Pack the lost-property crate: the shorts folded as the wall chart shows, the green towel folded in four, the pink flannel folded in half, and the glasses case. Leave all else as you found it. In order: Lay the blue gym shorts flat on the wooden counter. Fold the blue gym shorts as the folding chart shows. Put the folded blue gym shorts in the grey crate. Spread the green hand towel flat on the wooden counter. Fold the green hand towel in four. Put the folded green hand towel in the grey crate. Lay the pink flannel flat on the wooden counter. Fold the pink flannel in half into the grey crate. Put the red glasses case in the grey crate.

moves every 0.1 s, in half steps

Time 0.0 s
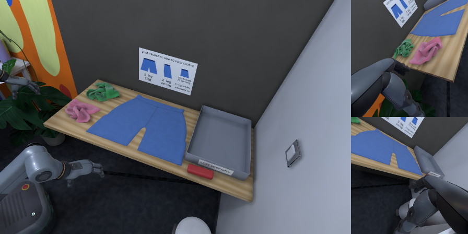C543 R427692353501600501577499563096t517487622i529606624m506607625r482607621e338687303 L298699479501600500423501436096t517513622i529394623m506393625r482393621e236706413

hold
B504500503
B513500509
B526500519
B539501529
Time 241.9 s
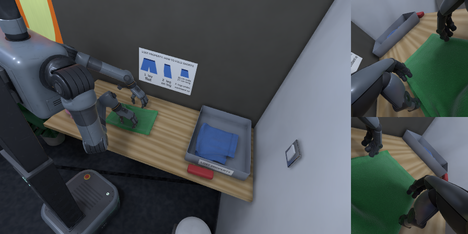C543 R450725468499600500600501495056t517510624i527583625m506584625r484584621e434667379 L459726512500600500407500536057t517490623i527417624m506417624r484416621e365635499

R500502500 L498502497
R498504501 L495504491500498500500
R498508504500502500500 L491508489500496500500
R496512505 L490510487501496497500
R497516502501502497500 L490516487501496497500
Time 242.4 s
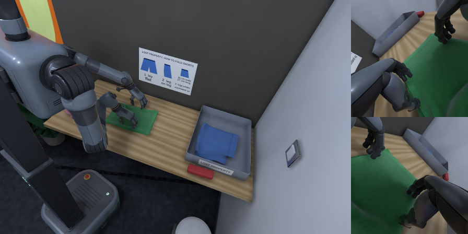C543 R450727468499600500600501494056t517510624i527583625m506584625r484584621e433667380 L458728510500600500406500534057t517490623i527417624m506417624r484416621e362636500

R497518502501502497500 L491520489500494500500
R498518501500502500500 L497518495
R500516500 L501516497500498500500
R502514499 L500514500
R500510500 L500510500
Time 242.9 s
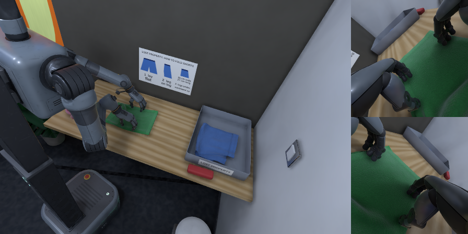C543 R449732469500600500600500493057t517510624i527583625m506584625r484584621e433667382 L457732508500600500405500531057t517490623i527417624m506417624r484416621e362638498

hold
R500504500 L500502500
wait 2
Rt500499500 L500500500
hold
L500502500
R500504500 L500504500
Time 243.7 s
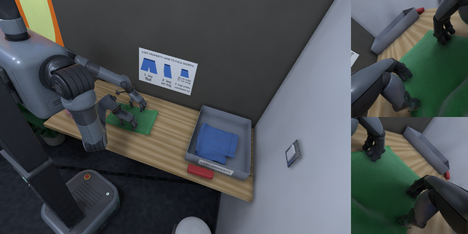C543 R449732469500600500600500493057t517510624i527583625m506583624r484584621e433667382 L457733508500600500405500531057t517490623i527417624m506417624r484416621e362638497

L500506500
R500506500 L500506500
L500506500
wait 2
L500506500m500499501
Ri500501500 Li500499501
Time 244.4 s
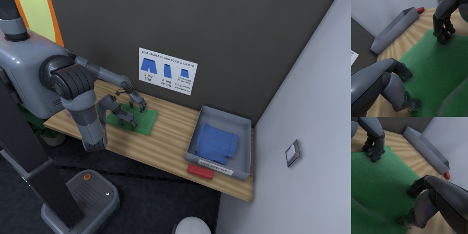C543 R449732469501600500600499493057t517510623i527583625m506583624r484584621e433667382 L457734508501600500405501531057t517491623i527417625m506417625r484416621e363639496

R500506500
hold
Rt501499500
Lt500499501m500498500
Rm500501501
hold
Rt500505500i500495500m500495500r500495500 Lt500497499i500504499m500505500r500505500
hold
Rt500505500m500495500r500495500 Lt500496500i500504500m500505500r500505500
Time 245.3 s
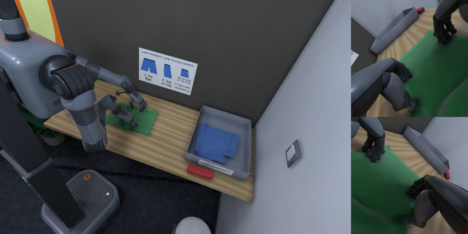C543 R449732469501600500600499493052t517512623i527580625m506580624r485579621e433667382 L457734508501600500405501531052t517489623i527420624m506420625r484420621e363639496

Rt500505500i500495500m500495500r500495500 L498506501t500495500i500505500m500505500r500505500
Ri500495500m500495500r500495500 Lm500505500r500505500
Rt500504500i500495500m500495500r500494500 L497508502t500495500i500505500m500505500r500506500
Rt500504500i500495500m500495500r501494500 Lt500495500i500505500m500505500r501506500
Rt500505500i500495500m500495500r501494500 L497506502i500505500m500505500r501506500
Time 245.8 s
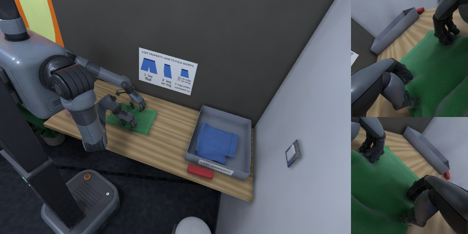C543 R449732469501600500600499493043t516515624i526576625m506575624r485572621e433667382 L457734508501600500405501531043t516485624i526425625m506426625r485428621e363639496

R500508500i500495500m500495500r501494500 Lt501495500i500505500m500505500r501506500
Rt500505500i500495500m500495500r501494500 Lt501495500i500505500m500505500r501506499
R499506498t501505500i499495500m500495500r501494500 L498508504t501495500i500505500m500505500r501506499
Rt501505500i499495500m500495500r501494500 Lt500495500i500505500m500505500r501506500
Rt501506500i499494500m500495500r501494500 Lt500494500i499505500m500505500
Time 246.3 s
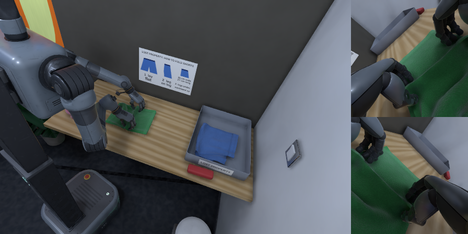C543 R449732469500600500600500493031t517520624i526569625m506568624r486561621e432667382 L457734508501600500405501531031t516480624i526431625m506433625r486438621e363639496

Rt500506500i499494500m500495500r501494500 Lt500494500i499506500m500505500r500505500
Rt500506500i499494500m500495500r501494499 L498506504t500494500i499506500m500505500r501506500
Rt500506500i499493500m500495500r501494499 Lt501493500i499506500m500505500r500506500
Rt500507500i499493500m500495500r501494500 Lt501493500i499507500m500505500r500505500
Rt500507500i499492499m500495500 Lt500492499i499507499m500506499r501506500
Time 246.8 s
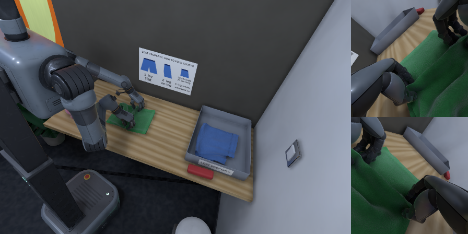C543 R449732469500600500600500493020t516526624i525562626m506562625r487553621e432667382 L457734508501600500405501531019t517474624i525438626m506439625r487445621e363639496

Rt500508500i499491499m500494500r500495500 Lt500492499i499508499m500506499r501506500
Rt500504499i499491499m500494499 Lt500492499i499508499m500506500r501506499
Ri499491499m500493499 Lm500505500
Ri499491498m500493499 Lt500498500i500503500m500505500
Rt501504499m500494499r500499500 Li500502499m500506499
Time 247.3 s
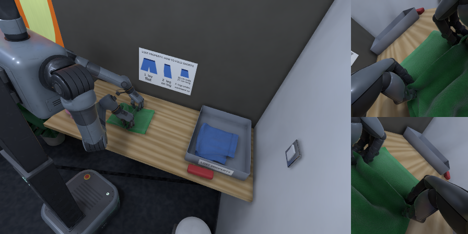C543 R449732469500600500600500493011t516526624i524553626m506555625r487548621e433667382 L457734508501600500405501531010t517470624i524444626m506445625r487451621e363639496

Ri500497499m500494499 Lm500507499
Rm500494499 L496508505t501489497i499507498m500503498r500501500
Rm500494499 Lt503473491i499515495m500507496
Rt502520495i499490496m500495497 Lt505461483i498522490m500511494
Rt504534488i498481492m500492495 L496506505t506458479i498524488m500513493
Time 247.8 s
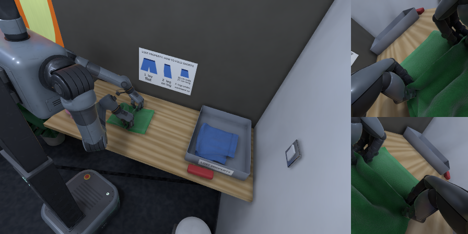C543 R449732469500600500600500493006t516529624i524551625m506551625r487547621e433667382 L457734508501600500405501531005t516467624i524446625m506446625r487451621e363639496

Rt506544480i498475488m500489493 Li498524488
Lt506459479
R501506497t507541480i498476488m500487494 L498508504i498525488m500514493
Rt507542479i498476487m500486493
Ri498475487 Lt506459479
R501508497m500485493 Li498525488
Lt506458479m500514493
hold
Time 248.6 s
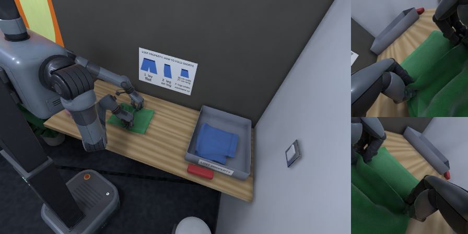C543 R449732469500600500600500493003t515531624i524549625m506551625r487547621e432667382 L457734508501600500405501531004t516467624i524447625m506447625r487451621e363639496

Rt507543479 L496506505m500515493
Li498526487
hold
Rm500485492 Lt506457478
Lm500515492
R501506497 L498504504
R501502497 L498500504
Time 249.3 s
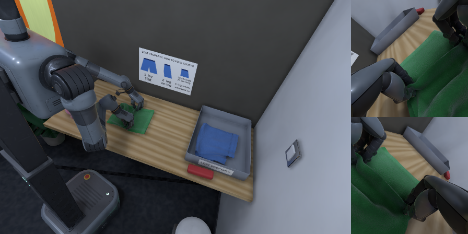C543 R449732469500600500600500493003t515531624i524549625m506551626r487547621e432667382 L457734508501600500405501531004t516467624i524448625m506447626r487451621e363639496

R501496497 L498494504
R501488497 L498486504
R499480498 L498478504
R499474498 L499472503
R499472498 L501470502
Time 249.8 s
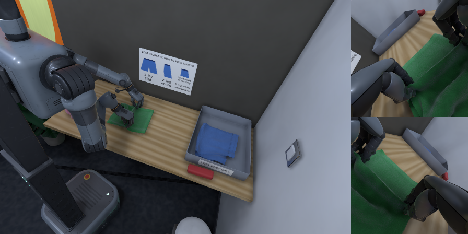C543 R449727469500600500600500493002t515531624i524549625m506551626r487547621e432668381 L457729508500600500405500531004t516468624i524448625m506447626r487451622e360637499

R500472500 L501470502
R500472500 L501470502
R500472500 L501468502
R499472498 L501468502
R499472498 L499468503
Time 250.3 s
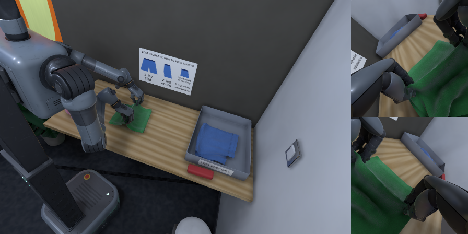C543 R449719469500600500600500493002t515531624i524549625m506551626r487547621e432667380 L457721508500600500405500531004t516468624i524448625m506447626r487451622e356634503

R499474498 L500472500
R500476500 L501474502
R500480500 L501480502
R500486500 L501484502
R500492500
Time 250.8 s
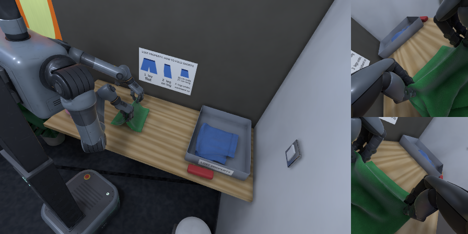C543 R449714469500600500600500493002t515531624i524549625m506551626r487547621e432668380 L457715508501600500405501531004t516468624i524448625m506447626r487451622e354632505

L498496501
hold
L500500500
hold
Re529498502
Re564492506
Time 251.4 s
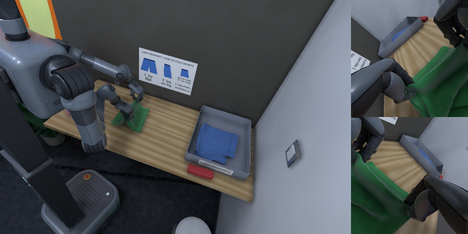C543 R449714469500600500600500493002t515531624i524549625m506551626r487547621e434667381 L457715508501600500405501531004t516468624i524448625m506447626r487451622e354632505

Re583486514
Re586480519
R500498500e583474523
Re579470528
R500498500500500500500e577466531
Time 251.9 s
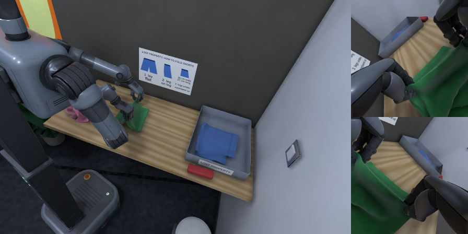C543 R449714469500600500600500493002t515531624i524549625m506552626r487547621e456662386 L457715508500600500405501531004t516468624i524448625m506447626r487451622e354632505

Re572462536
Re567456539
Re562452542
Re557450545
R498498501e552446548
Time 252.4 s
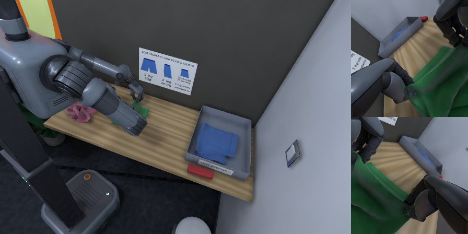C543 R449714469501600500600499493002t515531624i524549625m506552626r487547621e473650397 L457715508500600500405501531004t516468624i524448625m506447626r487451622e354632505

Re547442551
Re539440554
Re534436557
Re527434558
Re519432561
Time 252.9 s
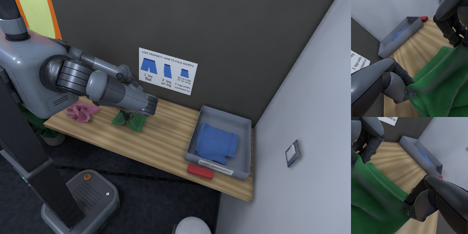C543 R449714469501600500600499493002t515531624i524549625m506552626r487547621e483633412 L457715508500600500405500531004t516468624i524448625m506447626r487451622e354632505

R498498501e512430563
Re504428565
R498496501e499438554 L500496500
R500490500e500460528 L500490500e500490507
R500480500 L500480500
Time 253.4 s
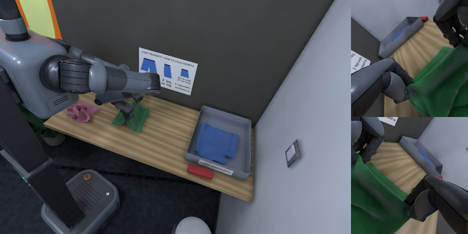C543 R449713469500600500600500493002t515531624i524549625m506552626r487547621e485617426 L457714508500600500405501531004t516468624i524448625m506447626r487451622e354631506

R500470500 L502470499
R500462500 L500460500
R500456500 L500454500
R501452502 L500452500
R501450502e512468497 L500450500
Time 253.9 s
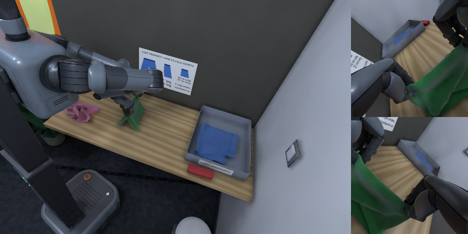C543 R449703469500600500600500493002t515531624i524549625m506552626r487547621e488612424 L457704508500600500405500531004t516468624i524448625m506447626r487451622e351627509

R503450501 L502450499501500502500
R503452501 L502452499
R504454502 L503452498
R506454503e510466497 L504452500
R509452504e509456499 L508452502
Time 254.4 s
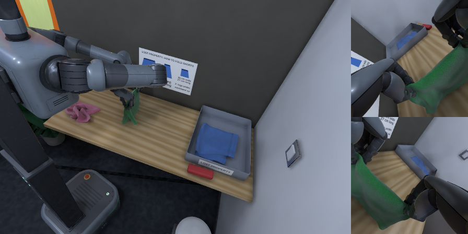C543 R451690469500600500600500493002t515531624i524549625m506552626r487547621e490604423 L458690508500600500405500531004t516468624i524448625m506447626r487451622e350621512

R512454505e512456493 L514454504
R515454505 L515454503
R517454506500500500500 L518454503
R523454507 L521454504
R525456506 L524454505
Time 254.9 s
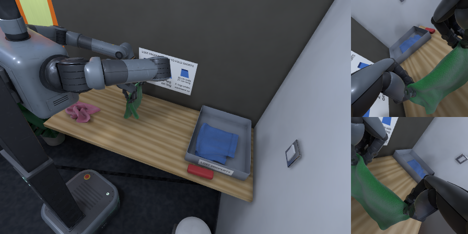C543 R455677471500600500600500493002t515531624i524549625m506552626r487547621e493595420 L462678510500600500405500531004t516468624i524448625m506447626r487451622e353616514

R524458509 L525456506e520474502
R521462508 L523462507
R517468506 L518468508
R514478504 L515476505
R511486503 L510484501
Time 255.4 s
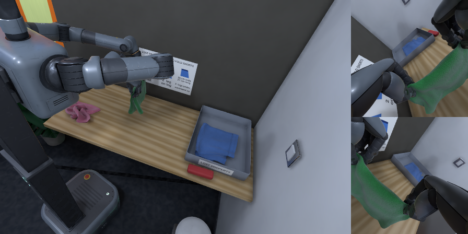C543 R460668473500600500600500493002t515531624i524549625m506552626r487547621e495589415 L468669512500600500405499531004t516468624i524448625m506447626r487451622e358611514

R505492501
hold
hold
hold
hold
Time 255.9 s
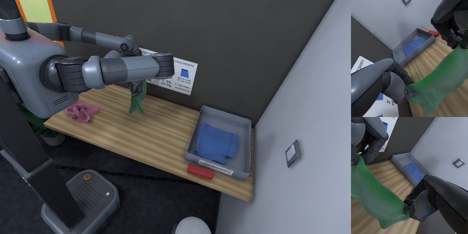C543 R461667473500600500600500493002t515531624i524549625m506552626r487547621e496588415 L469668512500600500405500531004t516468624i524448625m506447626r487451622e359611514

hold
hold
hold
hold
hold
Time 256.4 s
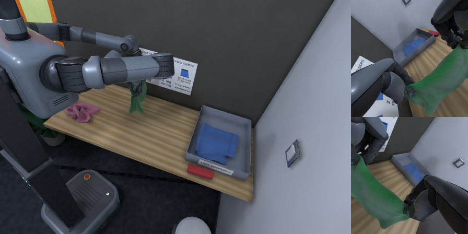C543 R461667473500600500600500493002t515531624i524549625m506552626r487547621e496588415 L469668512500600500405500531004t516468624i524448625m506447626r487451622e359611514

hold
hold
hold
hold
hold
B500500498
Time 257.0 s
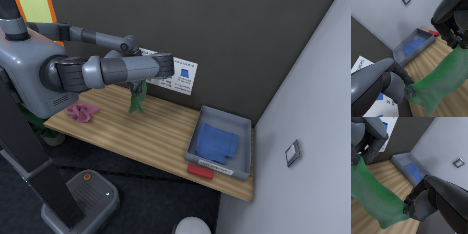C543 R461667473500600500600500493002t515531624i524549625m506552626r487547621e496588415 L469668512500600500405500531004t516468624i524448625m506447626r487451622e359611514

B500500492
B500500483
B500500473
L502500496 B500500464
R502500496 B500500457
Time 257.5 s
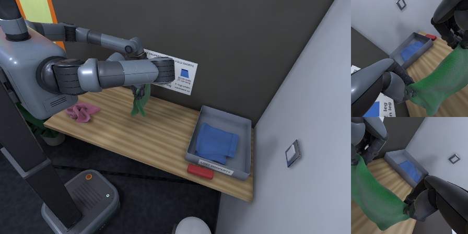C543 R467667465500600500599500484002t515531624i524549624m506552626r487547621e496588406 L478668503500600500408500539003t517467624i524448625m506447626r487451621e367611514

B500500450
L501498497 B500500444
B500500438
B500500432
R501500497 L501500497 B500500427
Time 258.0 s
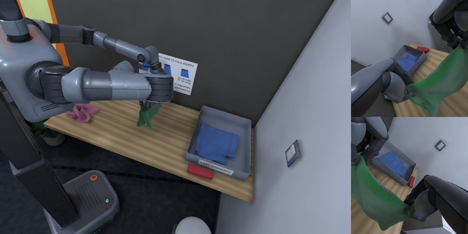C543 R479667444500600500594500465002t514532624i524549624m506552626r487547621e495588378 L497668479500600500418500557003t517467624i524448625m506447626r487451621e392611512

B500500422
B500500419
R499498498 B500500417
B500500416
Lt505458478 B500500416
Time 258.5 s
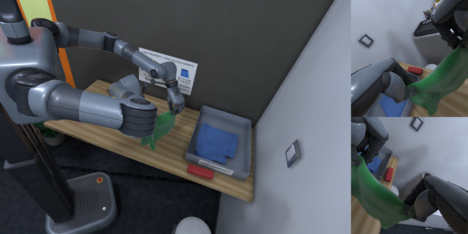C543 R487667410500600500579500439002t513532624i524548624m506552626r487547621e484588342 L515668438500600500438499579002t518466624i524447626m506448625r487452621e425611501

B500500416
B500500418
B500500420
B500500423
B500500427
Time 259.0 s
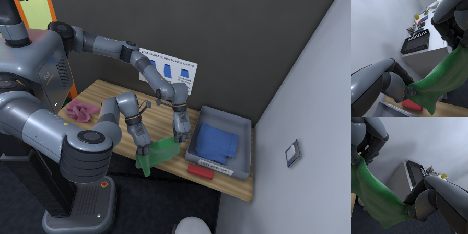C543 R485667371500600500555500416002t512532623i524548624m506552626r487548621e462588311 L520668388500600501467499594002t519466624i524447626m506448625r487452621e453611480

B500500433
B500500439
B500500445
R499500503 B500500451
B500500459
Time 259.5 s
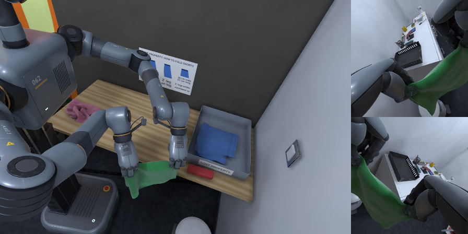C543 R476667347500600500536500407001t511532623i523547624m506553626r487548621e440588293 L514668357500600501488499599002t520465624i524447626m506448625r487452621e469611459

L500498504 B500500467
B500500476
R500498504 B500500484
L502500503 B500500492
B504500498
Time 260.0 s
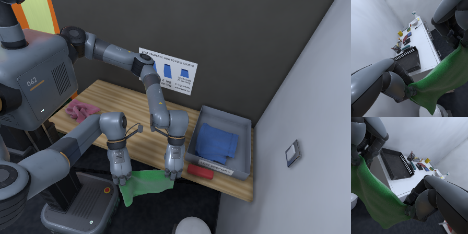C543 R472667341500600500529500404001t511532623i523547624m506553626r487548621e431588288 L511668348500600501495499600001t520465624i524447626m506448625r487452621e474611451

R501500502 B512500501
B524500501
B535500500
B544500500
B551500500
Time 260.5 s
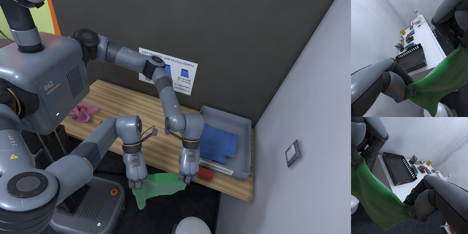C543 R489667337500600500529500404001t511532623i523547624m506553626r487548621e445588285 L528668344500600501495499600001t520465624i524447626m506448625r487452621e487611448

B557500500
B560500500
B559500500
B557500500
B553500500
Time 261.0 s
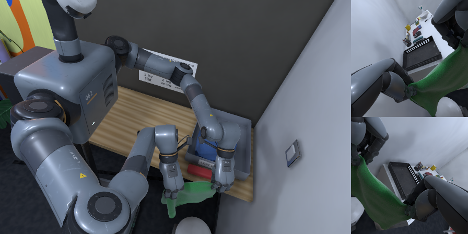C543 R520667331500600500529500404001t511532623i523547624m506553626r487548621e476588278 L559668338500600501495499600001t520465624i524447626m506448625r487452621e518611442

B547500500
B539500500
B529500500
L492496502499500498500 B518500500
B508500501
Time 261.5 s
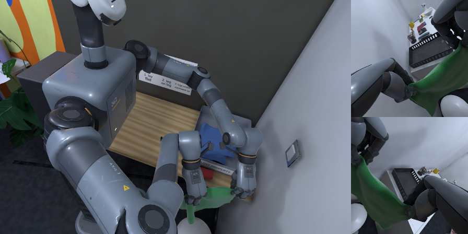C543 R537667327499600500529500404001t511532623i523547624m506553626r487548621e494588274 L576669334500600500494500600001t520465624i524447626m506448625r487452621e537611438

B506500510
B512500526
B521501545
R512504505 L513506506 B529502559
B534502566
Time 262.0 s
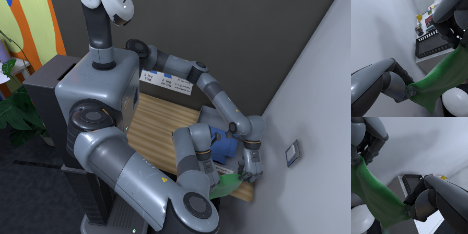C543 R553667341500600500543500410001t511532623i523547624m506553626r487548621e515588281 L590668354501600501480500598002t519466624i524447626m506448625r487452621e538611449

B535502566
R499498503500498500500 B532502562
B527502554
B520501540
B512501522
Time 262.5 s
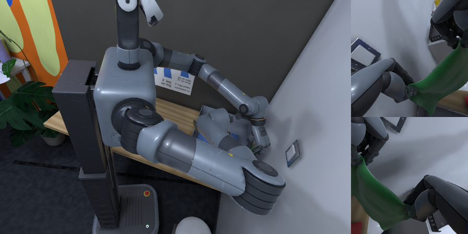C543 R574667364500600500560500420002t512532623i524548624m506553626r487548621e552588299 L608668384500600500462500593002t519466624i524447626m506448625r487452621e538611468

R497498495 L497498495
R496498493 L498498492
hold
L496496498
hold
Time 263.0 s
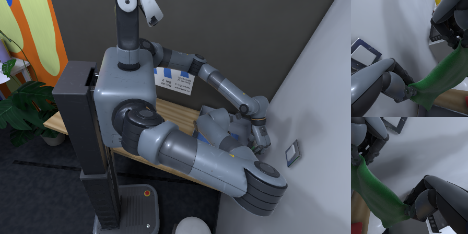C543 R574667364500600500560500420002t512532623i524548624m506553626r487548621e553588300 L608668384501600500461500592002t519466624i524447626m506448625r487452621e538611469

hold
hold
R499500498
hold
hold
